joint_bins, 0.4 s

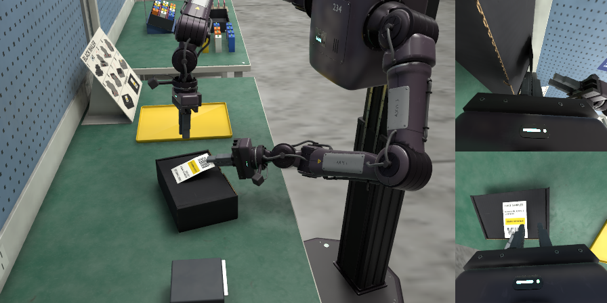R joints 110 24 -125 95 -53 12 -18, 526 -80 179, 11 13 -99, 1 -99 -13, 26. L joints 22 38 -86 104 43 -14 -51, 470 -10 111, 84 -51 -18, 21 -1 98, 0. Torso joints 795. Base. Camera 792 1043 806, -28 -81 -52, -94 34 -1

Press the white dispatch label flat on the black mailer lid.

104 77 124 77 122 123 134 60 125 124 128 123 132 129 127 0 128 128 128 128
